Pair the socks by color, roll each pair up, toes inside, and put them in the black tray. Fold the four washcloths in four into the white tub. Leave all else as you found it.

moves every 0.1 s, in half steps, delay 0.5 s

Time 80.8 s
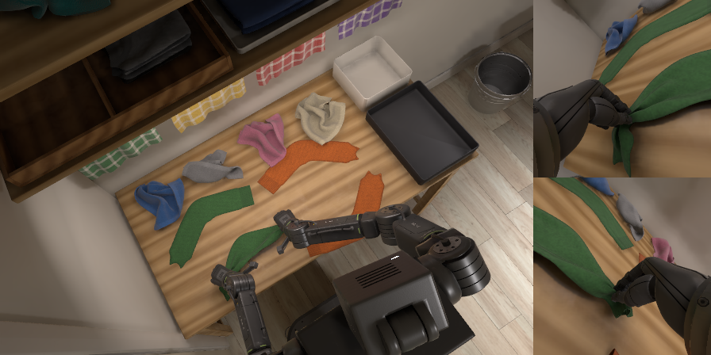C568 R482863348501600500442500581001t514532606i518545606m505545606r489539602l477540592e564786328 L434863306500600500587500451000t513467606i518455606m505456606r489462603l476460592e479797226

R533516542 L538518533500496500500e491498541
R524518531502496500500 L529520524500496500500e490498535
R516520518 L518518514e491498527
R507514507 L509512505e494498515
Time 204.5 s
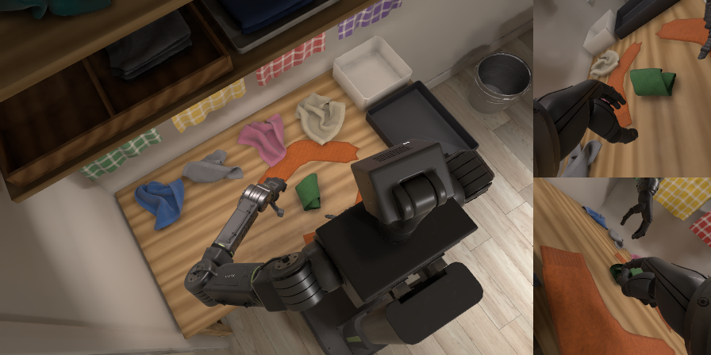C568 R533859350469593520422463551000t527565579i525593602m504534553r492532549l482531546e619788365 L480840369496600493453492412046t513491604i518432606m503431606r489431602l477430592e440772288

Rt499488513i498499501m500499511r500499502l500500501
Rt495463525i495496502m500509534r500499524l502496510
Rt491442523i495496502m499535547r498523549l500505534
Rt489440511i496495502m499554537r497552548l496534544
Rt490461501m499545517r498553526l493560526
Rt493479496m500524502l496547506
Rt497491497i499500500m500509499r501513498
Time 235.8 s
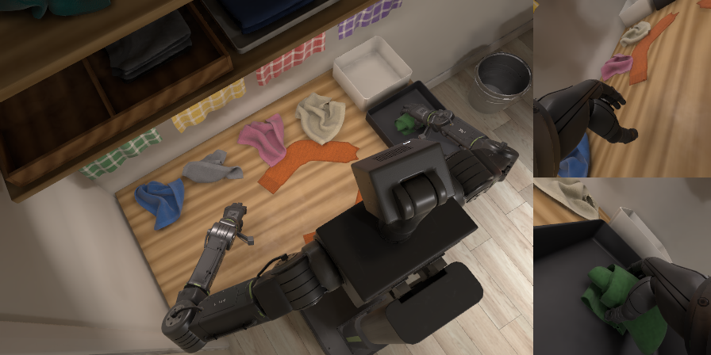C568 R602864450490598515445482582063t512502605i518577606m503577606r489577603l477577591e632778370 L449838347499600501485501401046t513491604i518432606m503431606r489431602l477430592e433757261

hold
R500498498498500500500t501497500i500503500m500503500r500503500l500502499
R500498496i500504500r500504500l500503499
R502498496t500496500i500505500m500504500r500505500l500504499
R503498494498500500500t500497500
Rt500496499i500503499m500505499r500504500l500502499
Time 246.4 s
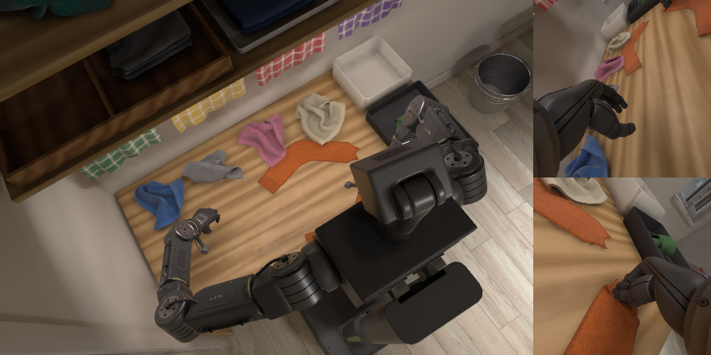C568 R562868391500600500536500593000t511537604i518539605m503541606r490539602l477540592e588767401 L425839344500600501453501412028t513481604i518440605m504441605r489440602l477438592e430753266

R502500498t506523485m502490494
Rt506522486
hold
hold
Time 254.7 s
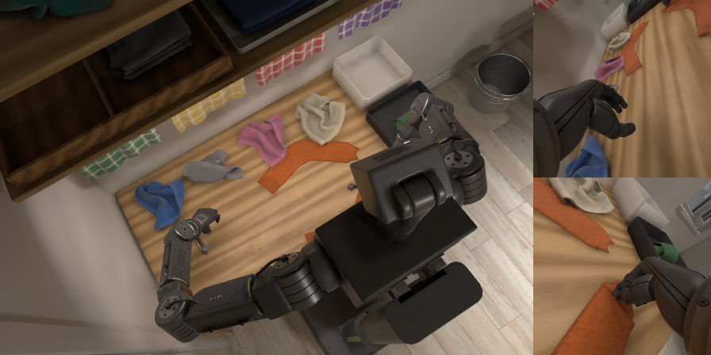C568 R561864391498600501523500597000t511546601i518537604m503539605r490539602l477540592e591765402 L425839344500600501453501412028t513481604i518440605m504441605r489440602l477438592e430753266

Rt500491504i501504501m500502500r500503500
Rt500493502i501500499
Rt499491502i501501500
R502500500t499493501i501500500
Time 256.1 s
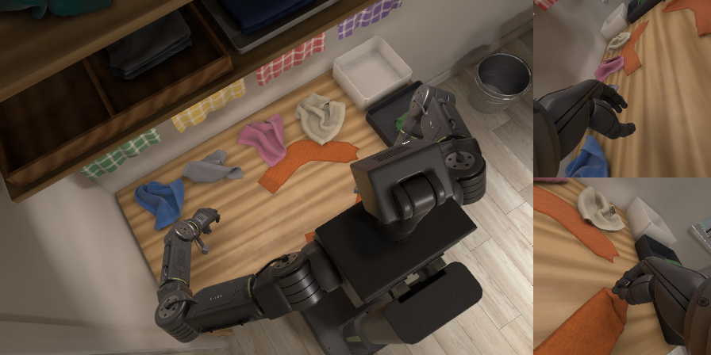C568 R560858390495600501505499600000t512544601i520540604m503541606r490542602l477544592e591760405 L425839344500600501453501412028t513481604i518440605m504441605r489440602l477438592e430753266

R475438487510460515500t497494501e559480493
R470438484510462515500e556482491
R468438482512462516500t497495501e558486485
R468436482514462516500t497496501i501501500e559490479
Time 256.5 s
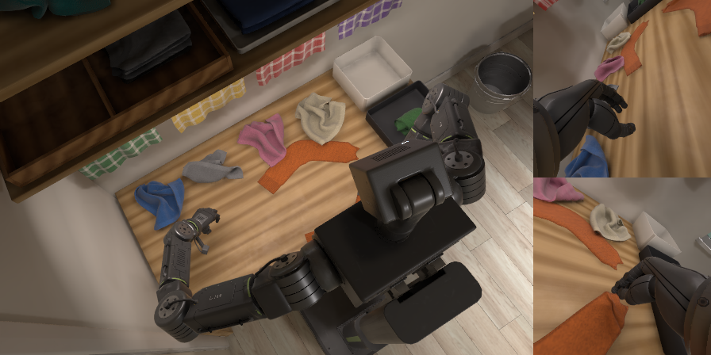C568 R557852388490600502490497599000t512544601i521541605m503541606r490542602l477544592e600760404 L425839344500600501453501412028t513481604i518440605m504441605r489440602l477438592e430753266

R466438480514462518500e557492477
R462436479516464518500e551494476
R460438479516464518500e543496477
R458438479518464518500t496497501e535498480
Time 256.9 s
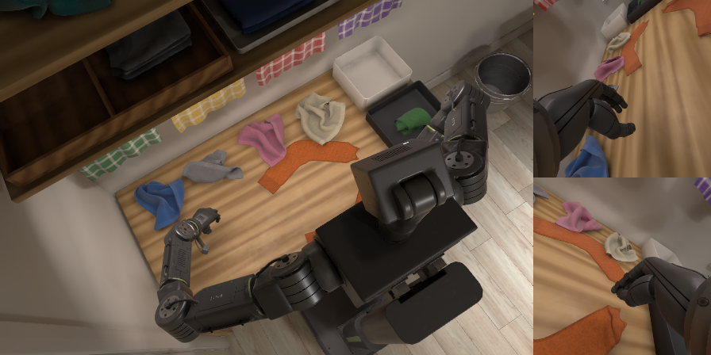C568 R552842386481598505468489594000t512542601i521541605m503541605r490542602l477544592e611756403 L425839344500600501453501412028t513481604i518440605m504441605r489440602l477438592e430754266

R457438476518466518500
R453438476520466519500
R451440474520468519500t496497500
R449442473522468521500i502503501
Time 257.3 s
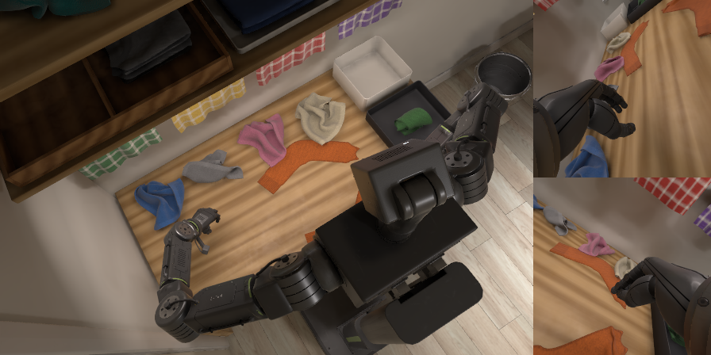C568 R546830383470595507449478583000t512542601i521539605m503541605r490542602l477544592e621755400 L425839344500600501453501412028t513481604i518440605m504441605r489440602l477438592e430753266

R449442473522470521500
R447442471524470519500e474500515
R445444471524470519500e468500518
R443446471526472519500
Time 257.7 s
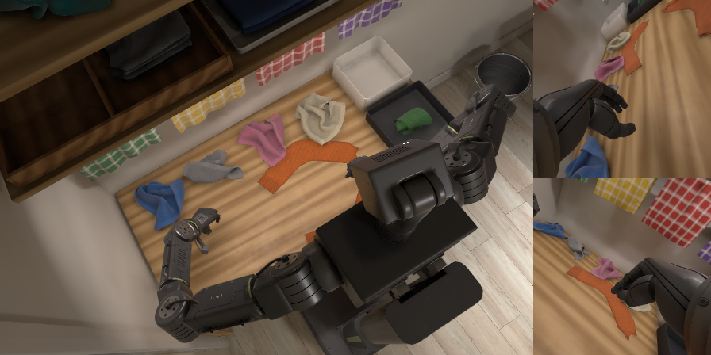C568 R537820379459591510436463568000t512542601i521539605m503541605r490542602l477544592e625754398 L425839344500600501453501412028t513481604i518440605m504441605r489440602l477438592e430754266

R443448471526472519500
R441448471528474520500
R439450470528474520500e449508518
R439452470528476520500e443508517
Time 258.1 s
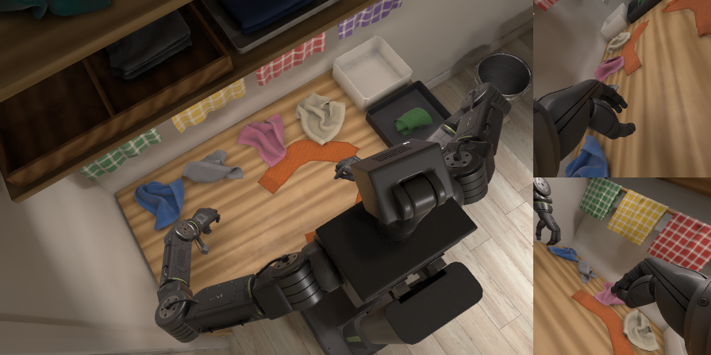C568 R528809374447583513431448549000t512542600i522540605m503541605r490542602l477544592e623754399 L425839344500600501453501412028t513481604i518440605m504441605r489440602l477438592e430753266

R437454470530476520500e441506517
R437454470530478520500m500500499e438508514
R437456470532480520500i500502501e436508512
R435458470532480520500e432508510
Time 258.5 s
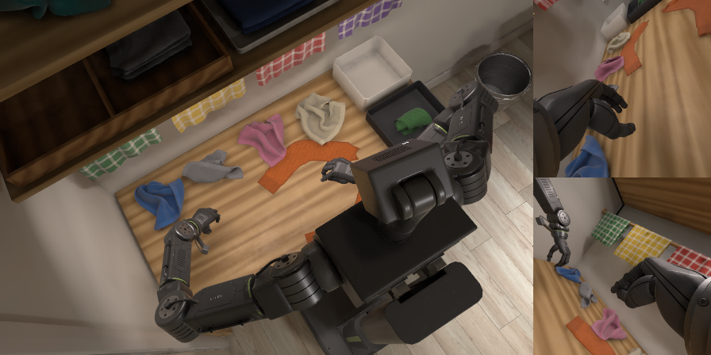C568 R517800369435574516431433528000t512542600i522540605m503541605r490542602l477544592e616756402 L425839344500600501453501412028t513481604i518440605m504441605r489440602l477438592e430753266

R435462470532482520500e431506507
R435464470532482520500e429504505
R435466470534484520500e427502503
R433468472534486520500e427502501
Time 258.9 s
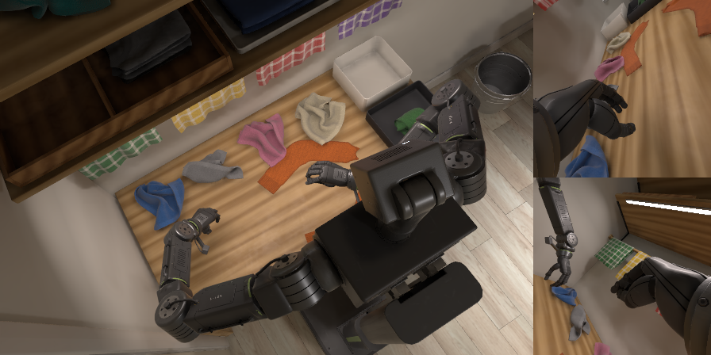C568 R505792364424563518437422506000t512542600i522540605m503540605r490542602l477544592e606757405 L425839344500600501453501412028t513481604i518440605m504441605r489440602l477438592e430753266

R433470472534486520500e428502499
R439474472532488518500e432500496
R445478475530490518500i500499500e438498494
R456482480524494515500i500499500e450498494
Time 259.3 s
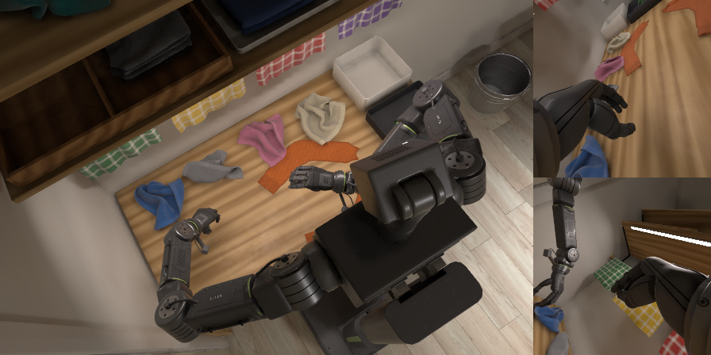C568 R493785359415549520448416484000t512542600i522542605m503541605r490542602l477544592e593758406 L425839344500600501453501412028t513481604i518440605m504441605r489440602l477438592e430753266

R468488484519494510500
R483492490
Ri500501500
hold
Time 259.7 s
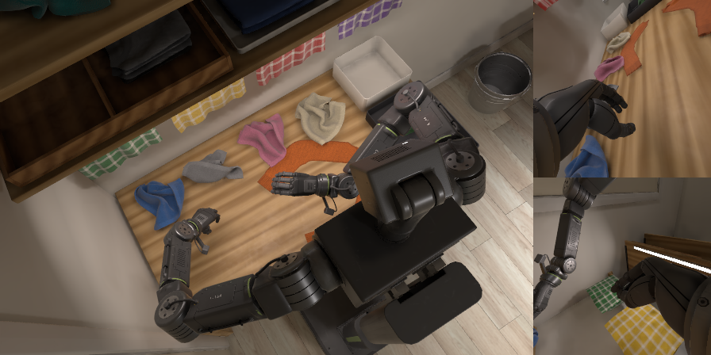C568 R481779354409534522460416463000t512542600i522542605m503541605r490542602l477544592e581759405 L425839344500600501453501412028t513481604i518440605m504441605r489440602l477438592e430753266

hold
hold
hold
Ri499500500
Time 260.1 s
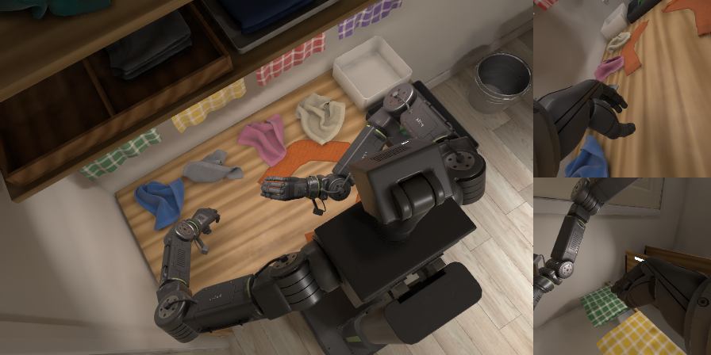C568 R475777351406526522466418454000t512542600i522541605m503541605r490542602l477544592e574759404 L425839344500600501453501412028t513481604i518440605m504441605r489440602l477438592e430753266

R506498499
hold
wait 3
R516504504494502497500t496494502i500502501m500502501r500502500l499502500
R531508510487504494500t496482504i502511503m500512502r499511501l499509502
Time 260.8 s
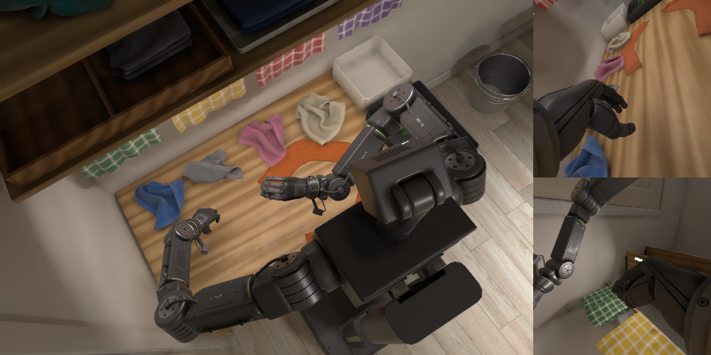C568 R475777351406526522466418453000t512542600i521542605m503541605r490542602l477544592e573758404 L425839344500600501453501412028t513481604i518440605m504441605r489440602l477438592e430753266

R550514518477508487500t496469503i502523502m500521502r500519501l499521501
R564518524470510484500t496468501i501523500m499523501r500521500l500523500e560500507
R571522527466512482500t500480500i498518498m501513499r501513499l501514499e568498506
R573526527464514481500t501491500i498511498m501510499r500509499l501508498e570496505
R573530527464514479500t502498500i498505498r500506499l501504499e572496501
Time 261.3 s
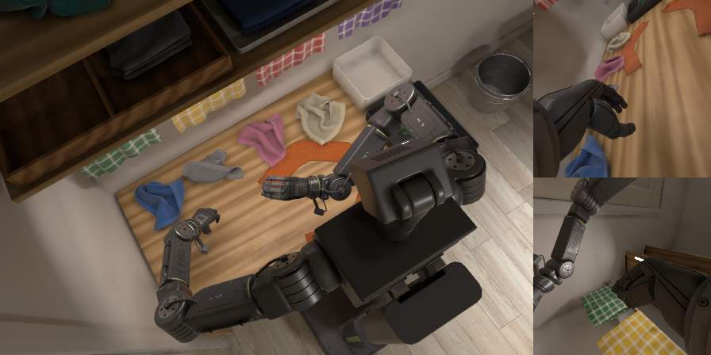C568 R476777352406528522465418455000t512541600i521543606m503541605r490544602l477545592e574759404 L425839344500600501453501412028t513481604i518440605m504441605r489440602l477438592e430753266

R573532527466516480500t502500500i498501499r500504500e573494497
R573534529466516480500i498499499e573494493
R571536529468518480500t502501501e571492493
R571540529468520480500e568492490
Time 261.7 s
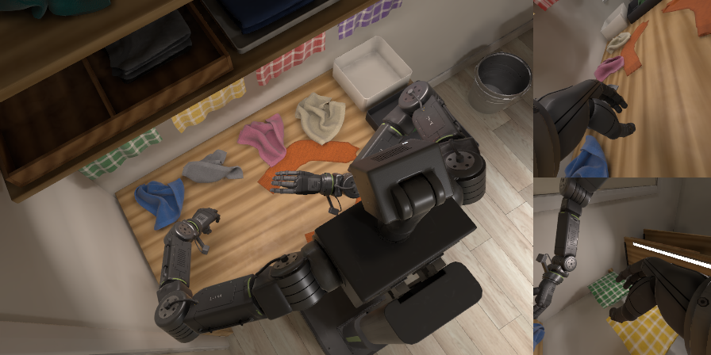C568 R487781356411541521455415473045t508508603i521568607m503565606r490565602l476568593e584759406 L425839344500600501453501412028t513481604i518440605m504441605r489440602l477438592e430753266

R571542529468522480500e566490488
R569544529470522482500i499500500e562490486
R569546527470522482500e558490485
R567548526470524480500t501500500e554490485
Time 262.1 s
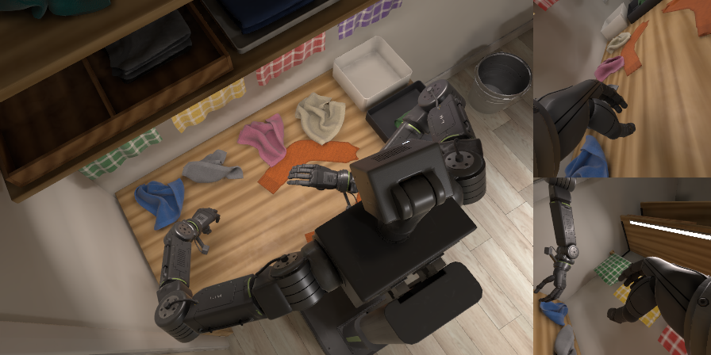C568 R498787361418554520444418492050t510508603i519570606m503570606r489570602l477572592e597758406 L425839344500600501453501412028t513481604i518440605m504441605r489440602l477438592e430753266

R565548528472526480500e550490484
R563550528472526480500e544490483
R563552526474528481500e538492485
R561554526474528481500e532492486
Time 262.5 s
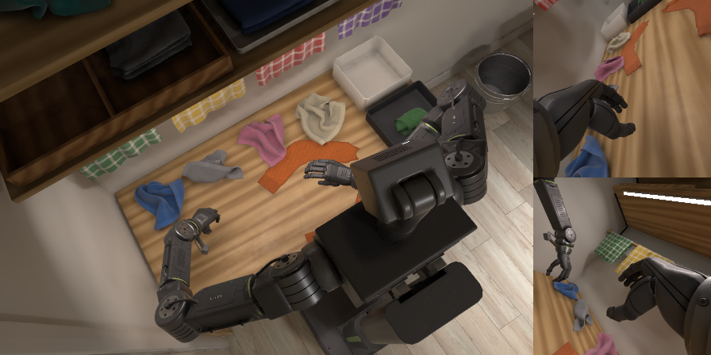C568 R511796367429568517434427517048t511509604i518570605m503570606r490570602l477572592e609757404 L425839344500600501453501412028t513481604i518440605m504441605r489440602l477438592e430753266

R561556526476530481500e528494487
R559556526476530481500
R557556525478532481500
R553558525480532481500
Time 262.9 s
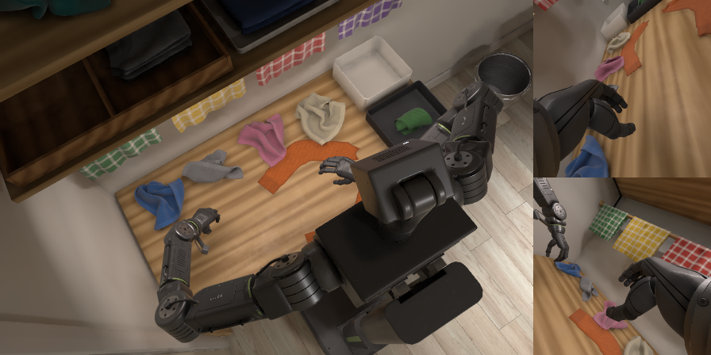C568 R523805372440579514430440540048t512509604i518570605m503570606r490570602l477572592e618755401 L425839344500600501453501412028t513481604i518440605m504441605r489440602l477438592e430753266

R552560523480532481500
R550562522480534481500
R550562522482536484500e508518485
R548560520484536484500
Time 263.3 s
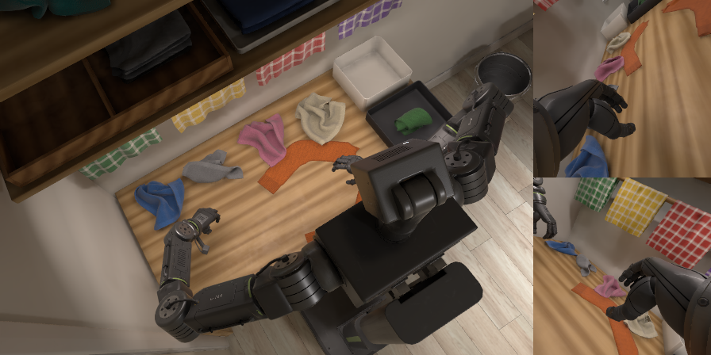C568 R533815377452587511433456560048t512509604i518570605m503570606r490570602l477572592e624754399 L425839344500600501453501412028t513481604i518440605m504441605r489440602l477438592e430753266

R544558518484536484500
R538554515486536482500
R534550514490538483500
R533548512492538485500
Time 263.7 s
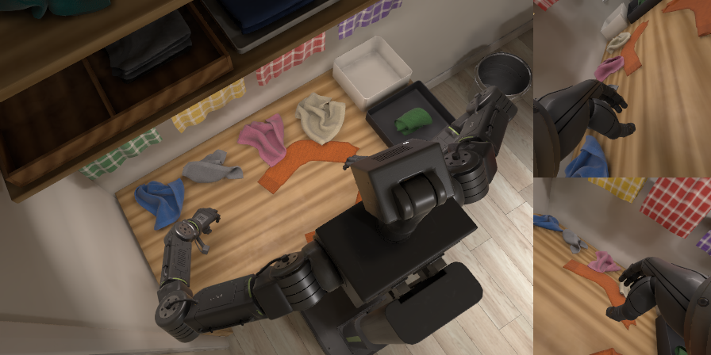C568 R542826381464593508443471577048t512509604i518570605m503570606r490570602l477572592e626755397 L425839344500600501453501412028t513481604i518440605m504441605r489440602l477438592e430753266

R531546510492540485500
R529544510492540485500
R525542509492538485500e486536482
R519538506492538487500e518556440
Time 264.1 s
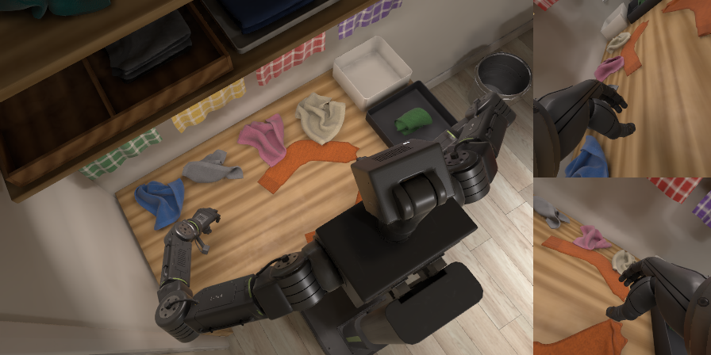C568 R549835384474596506457483588048t512509604i518570605m503570606r490570602l477572592e626758395 L425839344500600501453501412028t513481604i518440605m504441605r489440602l477438592e430753266

R516536504490536487500e542580386
R520530504492536487500e550590345
R524526505494534487500e533588329
R524520505495528489500e512572342
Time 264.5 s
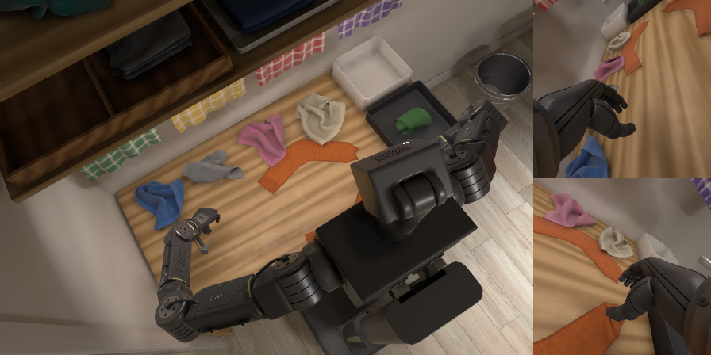C568 R555845387486599506480492598048t512509604i518570605m503570606r490570602l477572592e623764393 L425839344500600501453501412028t513481604i518440605m504441605r489440602l477438592e430753266

R520516502497522490500e496554371
R514510504e492534418
R508504501502506496500
hold
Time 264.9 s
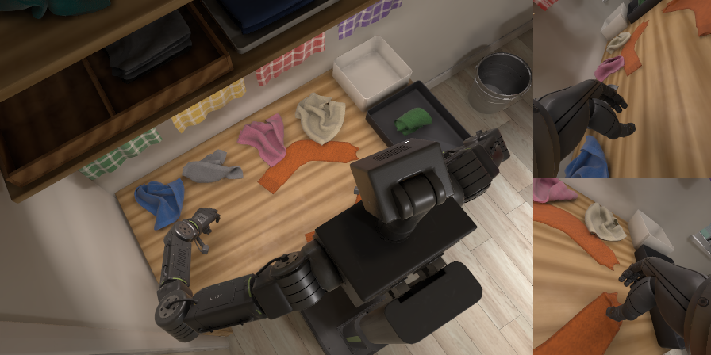C568 R557851388494600502502499600048t512509604i518570605m503570606r490570602l477572592e628776378 L425839344500600501453501412028t513481604i518440605m504441605r489440602l477438592e430753266

R502498500
hold
hold
hold
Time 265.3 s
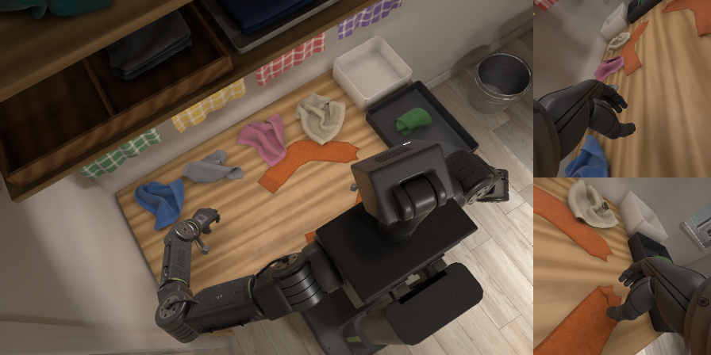C568 R560853388500600499513501599048t512509604i518570605m503570606r490570602l477572592e629786355 L425839344500600501453501412028t513481604i518440605m504441605r489440602l477438592e430753266

hold
R500500500
hold
R500500498
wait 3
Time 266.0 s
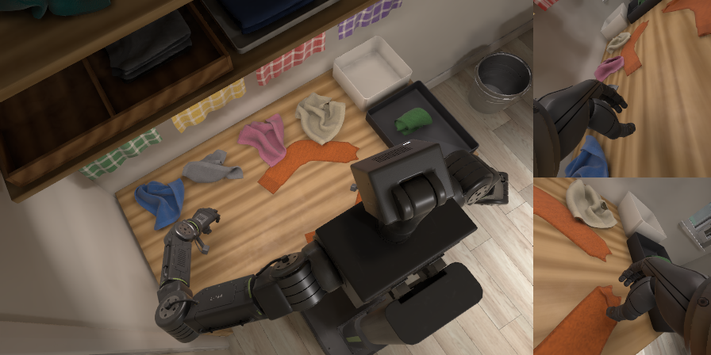C568 R560853389500600500514499599048t512509604i518570605m503570606r490570602l477572592e629787353 L425839344500600501453501412028t513481604i518440605m504441605r489440602l477438592e430754266

R504508499500502500500t500501500i500499500m500499500r500499500l500499500
R506518497500504500500e492508481
R506530497500508500500e486514464
R509536495500510500500e482518453
R509542495500510500500e476520451
R509544495500510500500e474520450
R506542497500510500500e471518454
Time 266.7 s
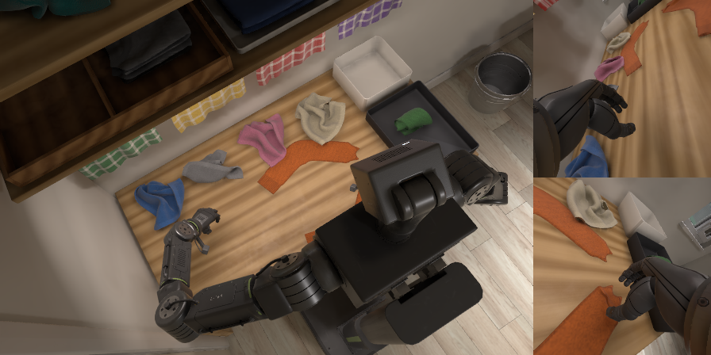C568 R560854388500600500514499599048t512509604i518570605m503570606r490570602l477571592e629787353 L425839344500600501453501412028t513481604i518440605m504441605r489440602l477438592e430754266

R504538497500510500500e474516467
R504530499
R502522498500506500500
R502512500
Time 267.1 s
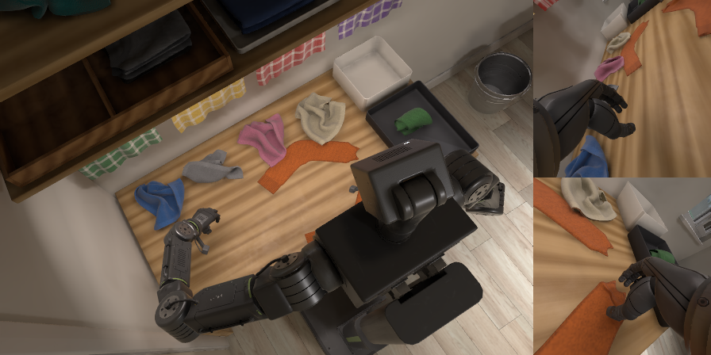C568 R561860388500600500519500598047t512509604i518569605m503569606r490569602l477571592e626790346 L425839344500600501453501412028t513481604i518440605m504441605r489440602l477438592e430753266

hold
hold
hold
Rt500505500i500495500m500495500r500495500l500496500
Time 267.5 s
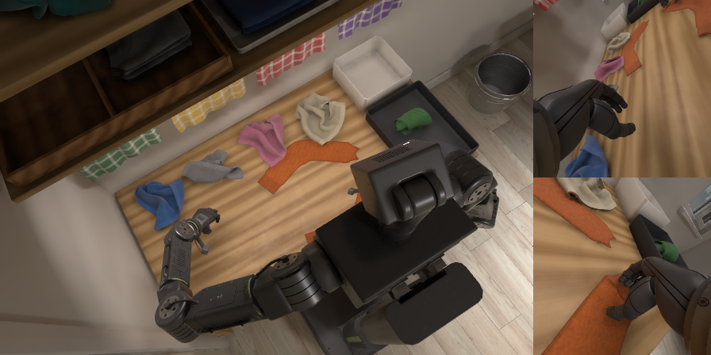C568 R562867387501600500525500597047t512509604i518569605m503569606r490569602l477571592e622793340 L425839344500600501453501412028t513481604i518440605m504441605r489440602l477438592e430754266

hold
Rt500505500i500495500m500494500r500495500l500496500
Rt500504500i500495500m500494500r500495500l500496500
Rt500504500i500495500m500494500r500495500l500496500
Rt500504500i500495500m500494500r500495500l500496500
